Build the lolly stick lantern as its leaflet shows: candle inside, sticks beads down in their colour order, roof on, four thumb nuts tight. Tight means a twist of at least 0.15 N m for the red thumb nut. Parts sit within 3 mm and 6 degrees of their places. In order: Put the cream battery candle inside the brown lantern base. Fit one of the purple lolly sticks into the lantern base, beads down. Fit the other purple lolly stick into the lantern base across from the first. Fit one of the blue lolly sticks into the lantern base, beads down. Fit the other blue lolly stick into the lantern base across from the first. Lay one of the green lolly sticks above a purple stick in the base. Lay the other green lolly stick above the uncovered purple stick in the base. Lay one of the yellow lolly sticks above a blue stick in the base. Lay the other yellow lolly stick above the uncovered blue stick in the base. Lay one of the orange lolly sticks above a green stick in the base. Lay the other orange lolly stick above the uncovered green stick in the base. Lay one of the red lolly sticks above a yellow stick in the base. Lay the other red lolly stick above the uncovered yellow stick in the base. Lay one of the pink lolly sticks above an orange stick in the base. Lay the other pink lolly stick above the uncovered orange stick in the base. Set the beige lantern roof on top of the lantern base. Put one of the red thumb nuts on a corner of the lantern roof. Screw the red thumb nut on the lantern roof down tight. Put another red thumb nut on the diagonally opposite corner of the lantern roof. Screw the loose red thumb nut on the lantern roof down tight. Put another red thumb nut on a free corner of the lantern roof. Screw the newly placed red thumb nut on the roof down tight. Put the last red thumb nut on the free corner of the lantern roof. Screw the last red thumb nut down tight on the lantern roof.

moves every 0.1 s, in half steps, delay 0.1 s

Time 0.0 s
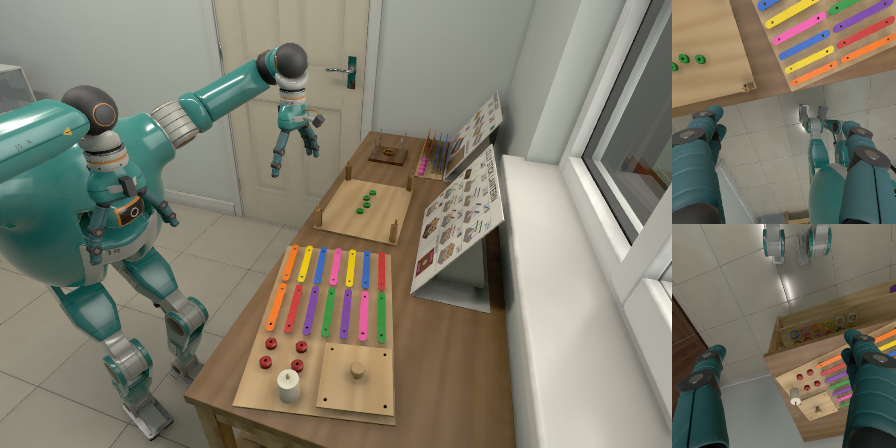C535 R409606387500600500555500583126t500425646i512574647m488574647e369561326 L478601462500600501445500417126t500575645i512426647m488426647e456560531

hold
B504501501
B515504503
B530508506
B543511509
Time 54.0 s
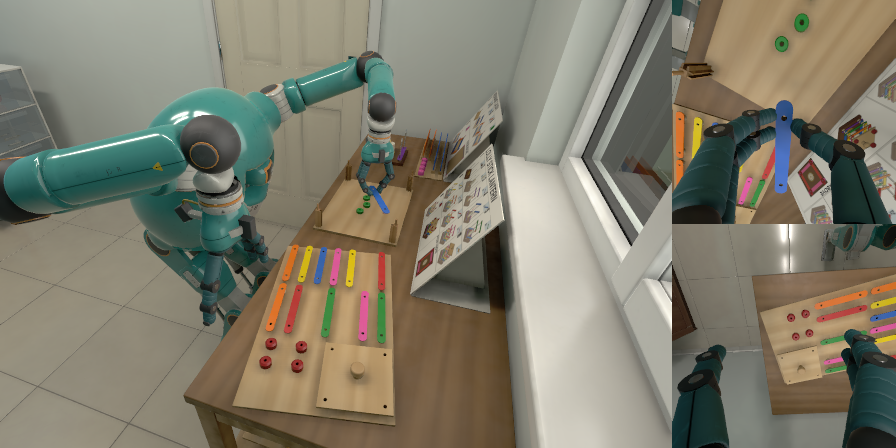C535 R463606358500600500531500595126t500425646i512574647m488574647e391568363 L533631484500600499597500522013t500515645i512485646m488485647e529563559

L514504607502476500500e469506598
L515504605502474502500e462506594
L517502605500474502500e454506591
L517500605500476500500
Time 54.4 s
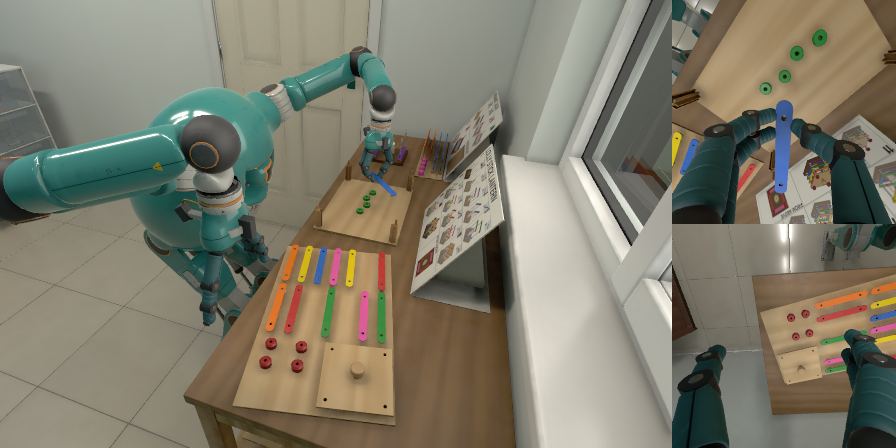C535 R463606358500600500531500595126t500425646i512574647m488574647e391568363 L536632508500600500591500541013t500515645i512485646m488485647e522564581

L515502605502476500500
L515504605502476500500
L515502605502474500500
L515502605502474500500
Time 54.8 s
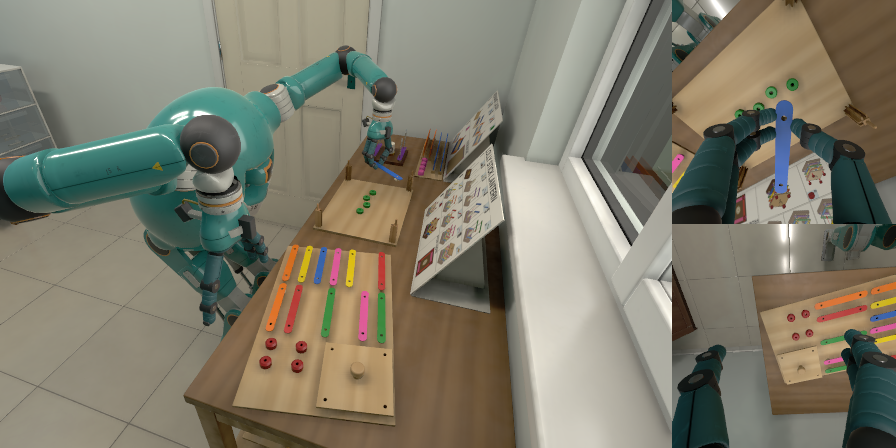C535 R463606358500600500531500595126t500425646i512574647m488574647e391568363 L539632531500600499582501557013t500515645i512485646m488485647e510567600

L517502605500476500500
L517502605500476500500
L515502605502474500500
L515502605502474498500
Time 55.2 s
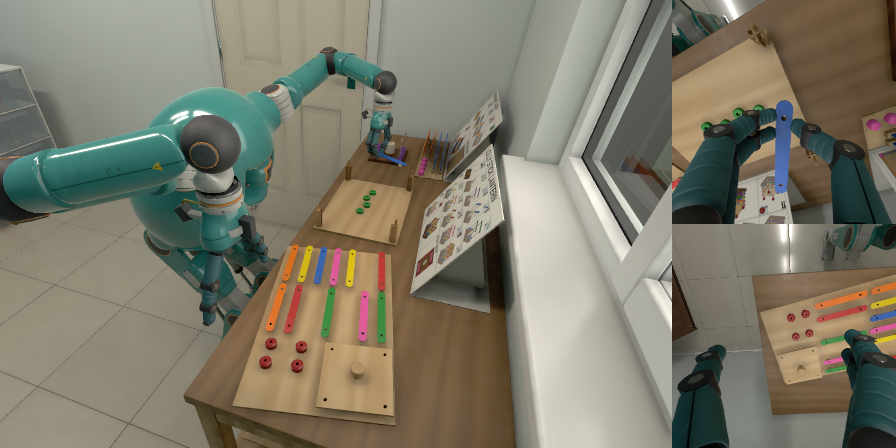C535 R463606358500600500531500595126t500425646i512574647m488574647e391568363 L542633554499600499570501572013t500515645i512485646m488485647e495570613

L515502605500476500500
L515502605500476500500e453512524
L515502605502474500500e462516519
L515502605502474500500
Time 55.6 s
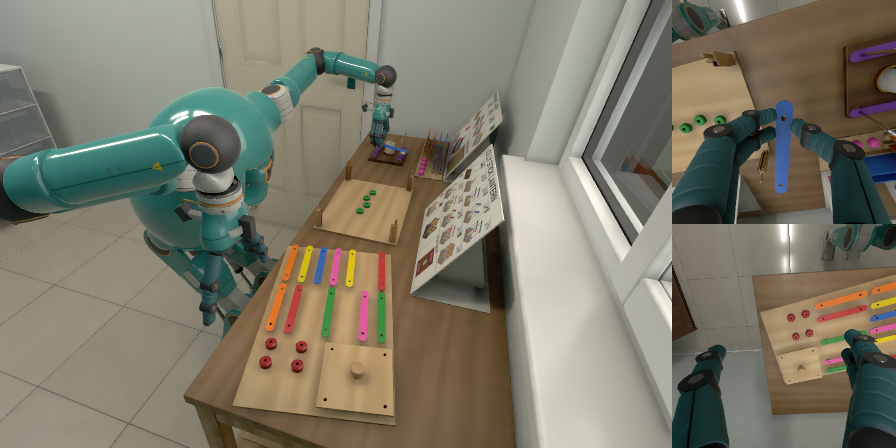C535 R463606358500600500531500595126t500425646i512574647m488574647e391568363 L545633575499600499556501583013t500515645i512485646m488485647e483573619

L515504603500476500500
L514504598500476498500
L512500578502482498500
L508500552502488500500
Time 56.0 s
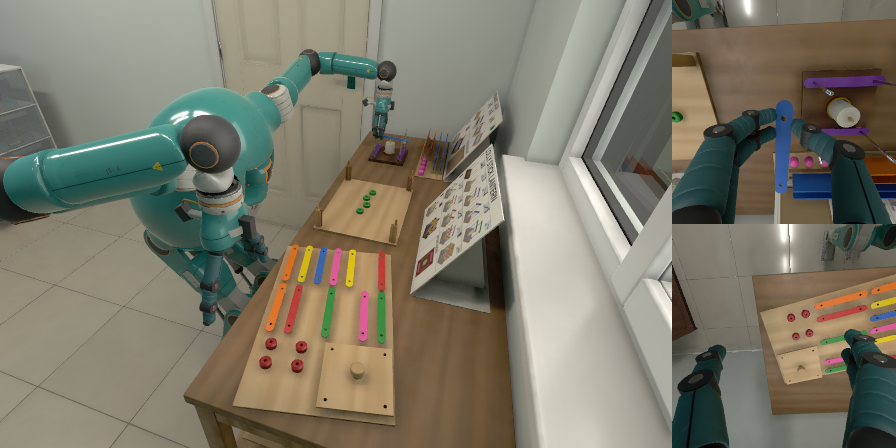C535 R463606358500600500531500595126t500425646i512574647m488574647e391568363 L549634600500600499537501593013t500515645i512485646m488485647e477574622

L505500525
hold
L500500500
hold
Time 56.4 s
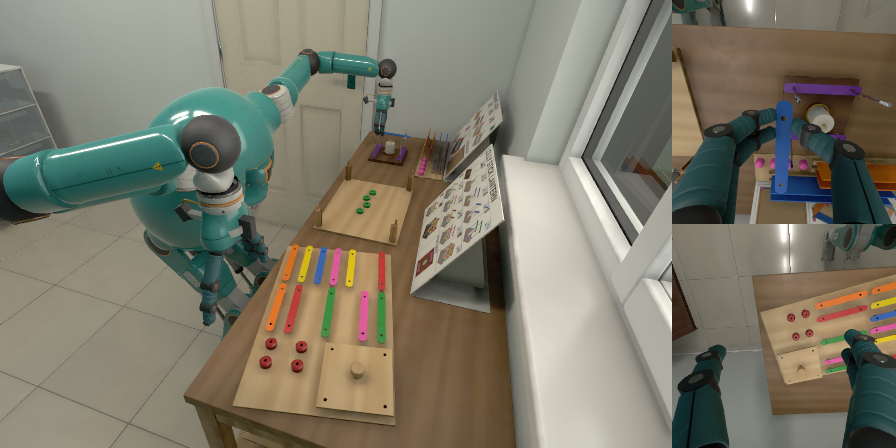C535 R463606358500600500531500595126t500425646i512574647m488574647e391568363 L550634608499600500532501595013t500515645i512485646m488485647e477574622

hold
L496500509
L494502519
L492502523
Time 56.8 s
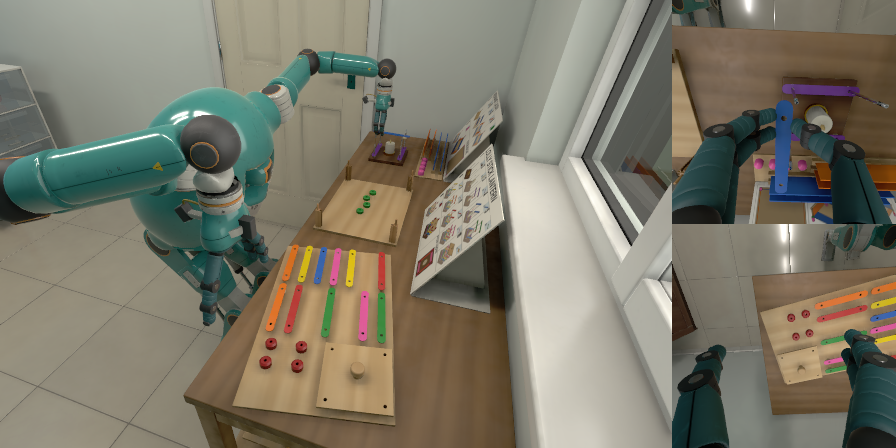C535 R463606358500600500531500595126t500425646i512574647m488574647e391568363 L550634608500600500532500595013t500515645i512485646m488485647e476574622

L492502521
L495502513
L499504506
L502508502
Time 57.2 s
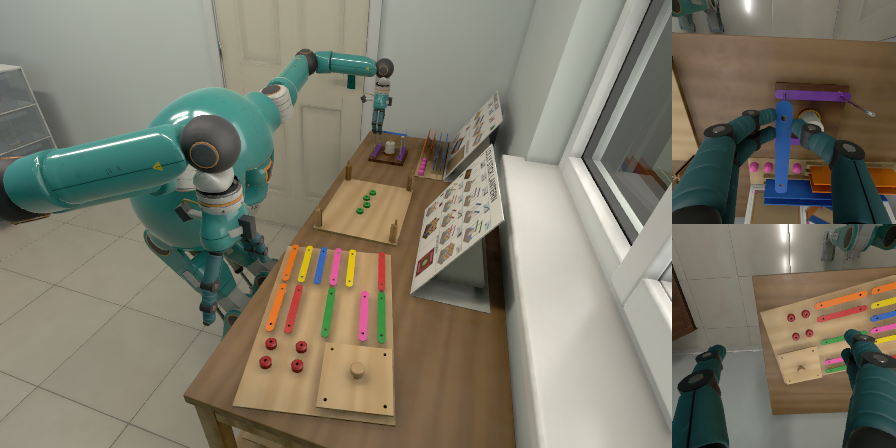C535 R463606358500600500531500595126t500425646i512574647m488574647e391568363 L548635613500600500532500595013t500515645i512485646m488485647e474574623

L500512500
L500518498e500508502
L500528500
L502548500500500498500
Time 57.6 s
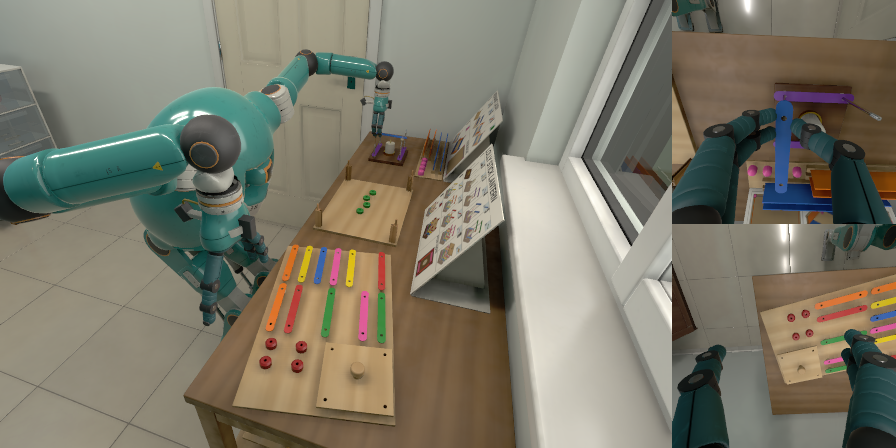C535 R463606358500600500531500595126t500425646i512574647m488574647e391568363 L548638613500600500532500595013t500515645i512485646m488485647e474575623

L500568500
L500574500
L500572500t500494498i500505498m500506498
L500550500t500498499i500502499m500502499
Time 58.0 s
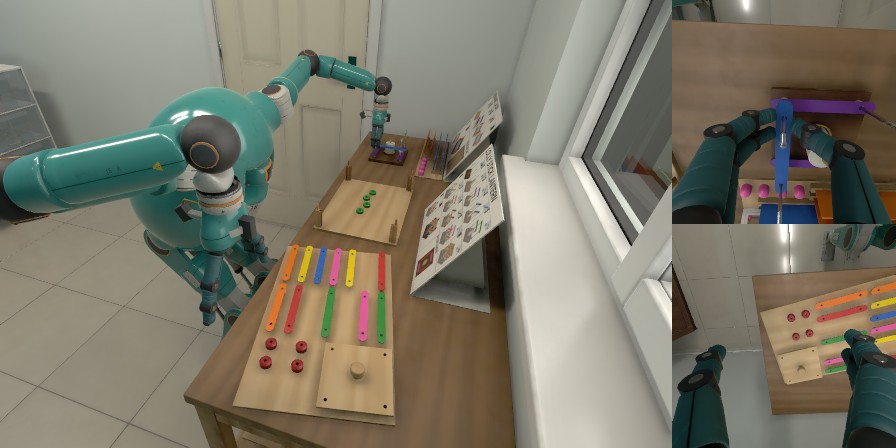C535 R463606358500600500531500595126t500425646i512574647m488574647e391568363 L548651613500600500532500595013t500515645i512485646m488485647e476575622

L500524500t500501500i500499500m500499500
L500508500t500502500i500498500m500498500
Lt500503500i500497500m500497500
Li500497500m500497500
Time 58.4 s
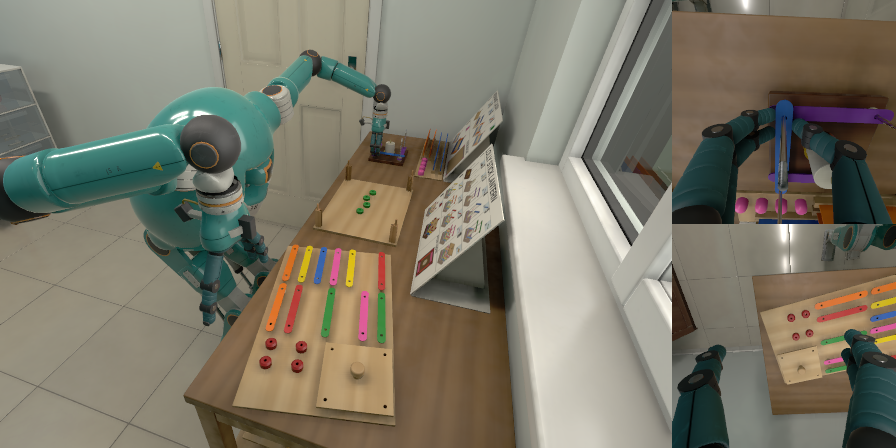C535 R463606358500600500531500595126t500425646i512574647m488574647e391568363 L548658613500600500532500595017t500517646i512483646m488483647e478574622

Lt500502500i500498500
L500500500t500502500
hold
Lt500504500i500496500m500497500
Lt500504500m500496500
Lm500497500
hold
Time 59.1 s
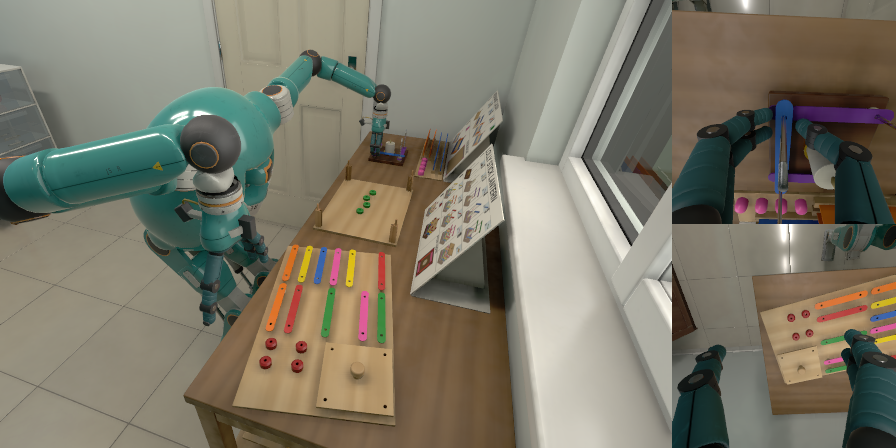C535 R463606358500600500531500595126t500425646i512574647m488574647e391568363 L548658613500600500532500595027t500523646i512479646m488479647e478574622

hold
hold
L500484500
L500470500
L500464500e491508504
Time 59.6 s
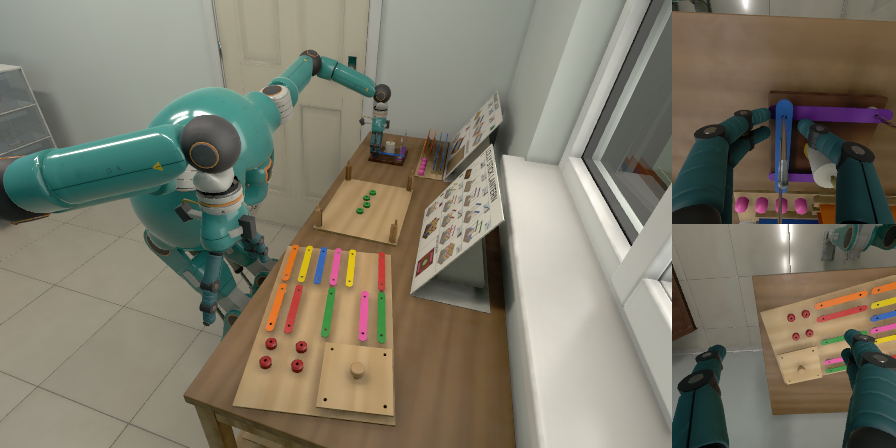C535 R463606358500600500531500595126t500425646i512574647m488574647e391568363 L548657613500600500532500595030t500524646i512477646m488477647e478574622

L500468498
L500480498
hold
hold
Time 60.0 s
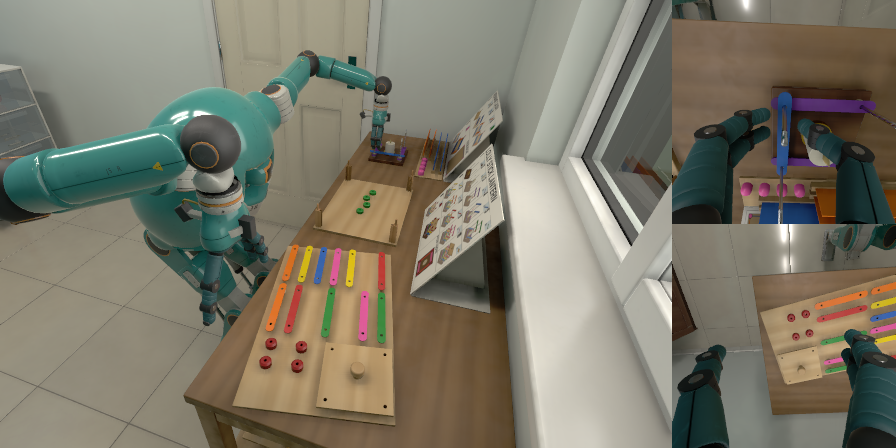C535 R463606358500600500531500595126t500425646i512574647m488574647e391568363 L548650613501600500532500595030t500524646i512477646m488477647e476575622

hold
hold
L500480500
L500456500
L499430494500502500500
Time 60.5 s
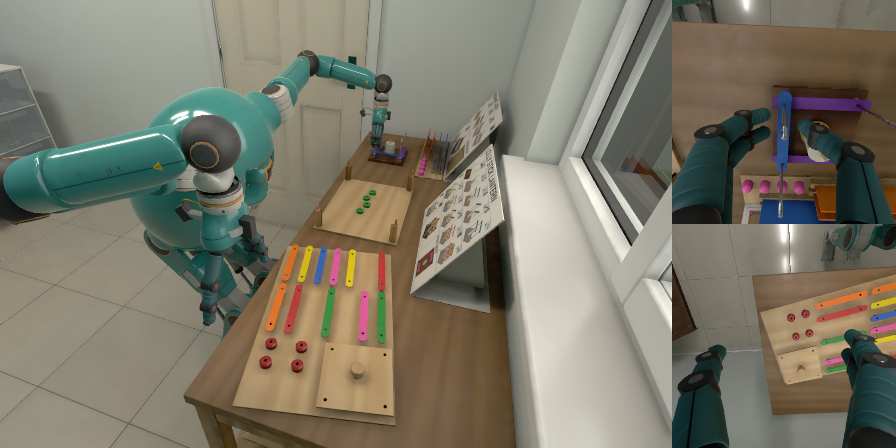C535 R463606358500600500531500595126t500425646i512574647m488574647e391568363 L548648613500600500532500595030t500524646i512477646m488477647e476575623

L497418481500504500500t500497500i500503500m500503500
L495436452500510502500t500497499i500502499m500503499
L491466421500518502500t500497500i500503500m500503500
L490486402500522500500t500497499m500502499e517502495
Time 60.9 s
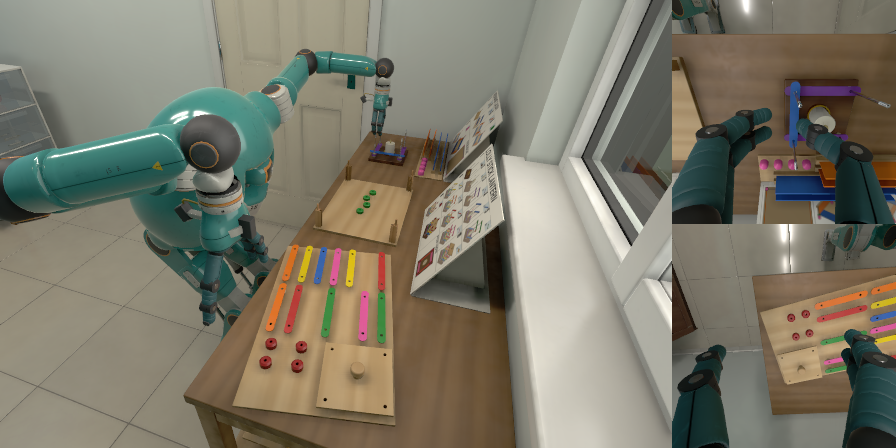C535 R463606358500600500531500595126t500425646i512574647m488574647e391568363 L548632605500600500538500593025t500522645i512479646m488480646e474574623

L489496396500522500500t500495498i500503499m500504499e526502493
L488500394500524500500t500499500i500501500m500501500
L488500394500524502500t500501501m500499501
L486500393498524502500
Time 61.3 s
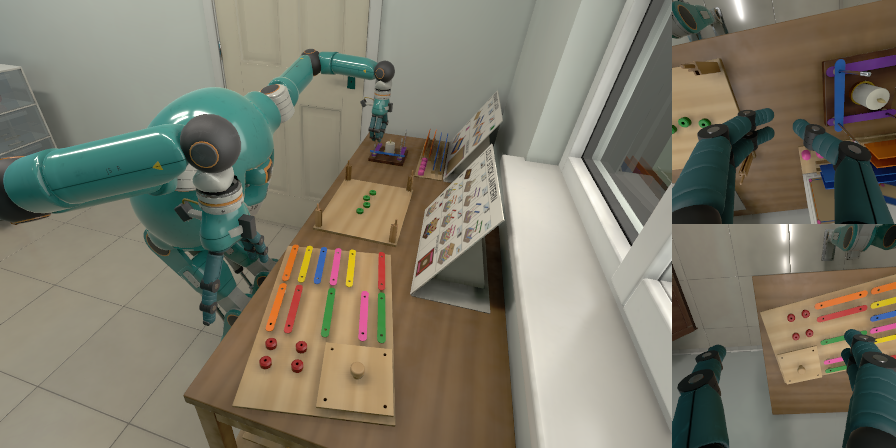C535 R463606358500600500531500595126t500425646i512574647m488574647e391568363 L545631582501600501554499584020t500519644i512481646m488482646e480574621

L484500393498522500500
L482500395500522500500
L480500394500524502500
L477500396498524502500
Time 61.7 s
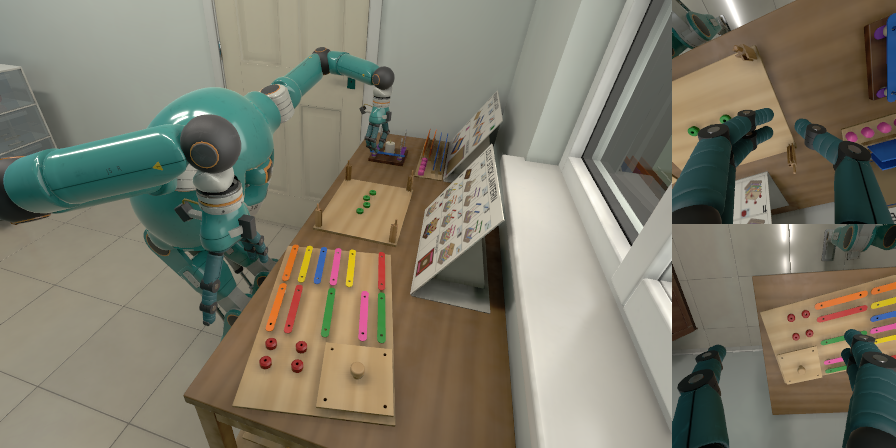C535 R463606358500600500531500595126t500425646i512574647m488574647e391568363 L541631559500600501568499574023t500521646i512481646m488480647e491571616

L473500395498524500500
L471500397500524500500e561480449
L471500397500524500500e560474440
L471498397498524500500
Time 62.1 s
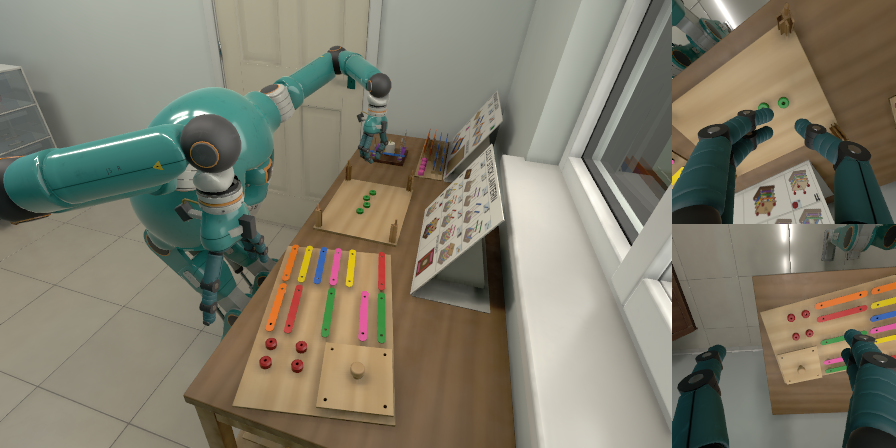C535 R463606358500600500531500595126t500425646i512574647m488574647e391568363 L536632538500600501579500562023t500521646i512481646m488480647e504568606

L467500398498524502500
L466500400500524502500
L464500399500524500500
L462500399498524500500e544482407
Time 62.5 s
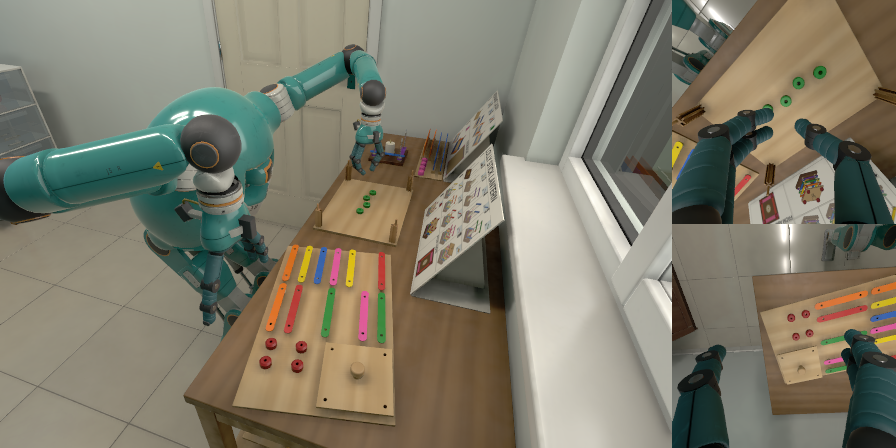C535 R463606358500600500531500595126t500425646i512574647m488574647e391568363 L528631513500600501590500544023t500521646i512481646m488480647e518564589

L460500401498524500500
L458500402500524500500
L456500402500524500500
L456500402498524500500
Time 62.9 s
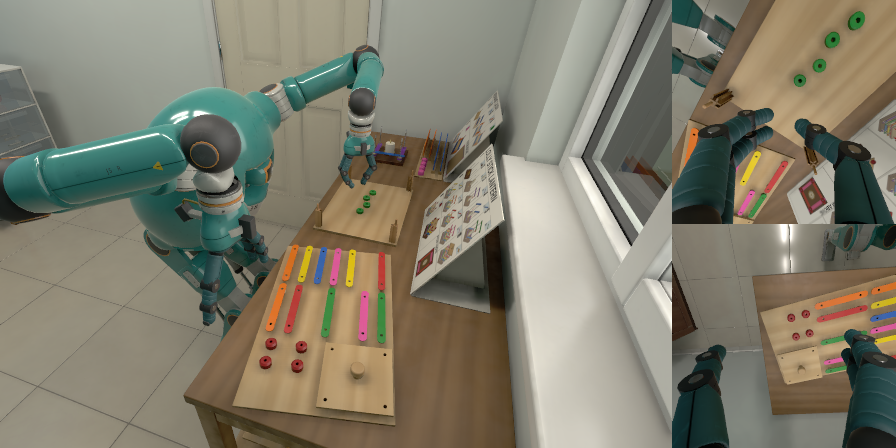C535 R463606358500600500531500595126t500425646i512574647m488574647e391568363 L519631491500600501596500527023t500521646i512481646m488480647e527561567

L453504403498524500500e510494396
L453514405498522500500e504500395
L454526410500522502500e500510396
L455542414500522502500
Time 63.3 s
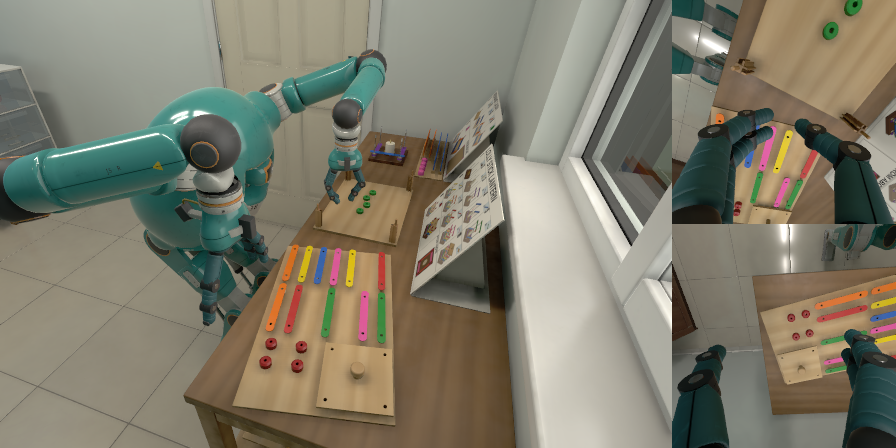C535 R463606358500600500531500595126t500425646i512574647m488574647e391568363 L509634470500600500600500509023t500521646i512481646m488480647e529560543

L458556423498520500500
L461566429498518500500
L465572438498516500500
L472560454498512500500
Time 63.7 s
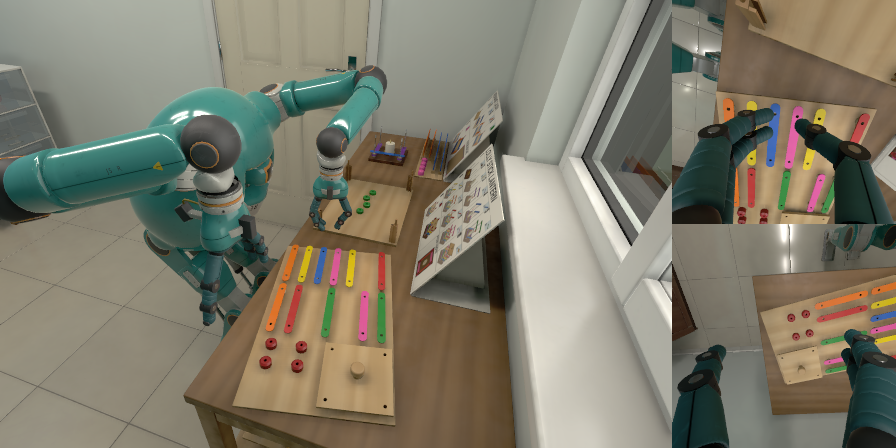C535 R463606358500600500531500595126t500425646i512574647m488574647e391568363 L499646453500600501600500494023t500521646i512481646m488480647e528567522

L481540470498508500500
L491520484
hold
hold
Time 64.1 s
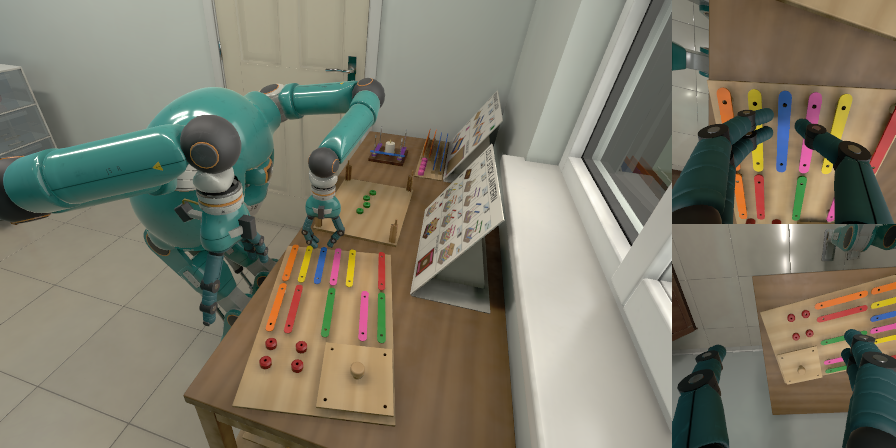C535 R463606358500600500531500595126t500425646i512574647m488574647e391568363 L496654447500600500599500489023t500521646i512481646m488480647e526574512

hold
hold
hold
L502514500
L502528502
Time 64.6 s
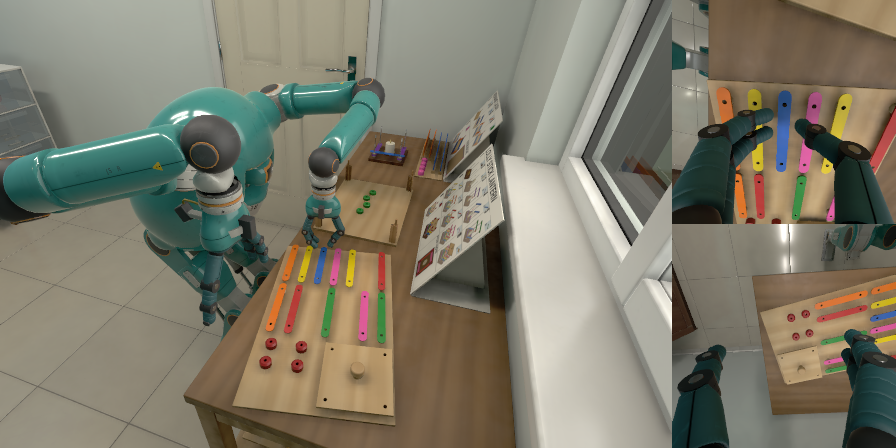C535 R463606358500600500531500595126t500425646i512574647m488574647e391568363 L496654447500600500599500489023t500521646i512481646m488480647e526574512

L502538502
L500540500t500496500i500503501m500505500
L500528500t500495500i500504501m500506500
L500514500t500495500i500505500
